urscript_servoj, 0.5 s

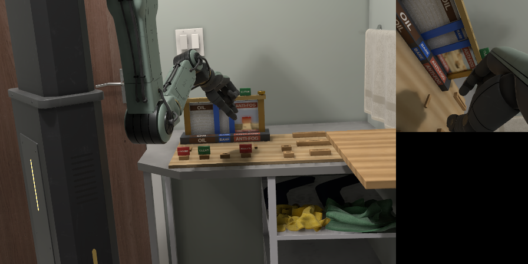R joints -40 -2 116 -23 -63 -16, 536 261 155, 50 -28 -82, 67 72 17, 23, tips 19 27 149, 20 86 150, 8 53 90, -13 48 80. Torso joints 721. Base. Camera -390 -937 444, 53 82 -23, 83 -56 -7
servoj([-0.6923, -0.0365, 2.0310, -0.4046, -1.0916, -0.2760])
rq_move(203)
set_thumb([0.019, 0.027, 0.149])
set_index([0.020, 0.086, 0.150])
set_middle([0.008, 0.053, 0.090])
set_ring([-0.013, 0.048, 0.080])
set_torso([0.721])
set_base([0.000, 0.000, 0.0000])

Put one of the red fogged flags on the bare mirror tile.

servoj([-0.6302, -0.1744, 1.9693, -0.4061, -0.8837, -0.2648])
set_thumb([0.020, 0.026, 0.149])
set_middle([0.008, 0.052, 0.089])
set_base([0.000, 0.000, 0.0007])
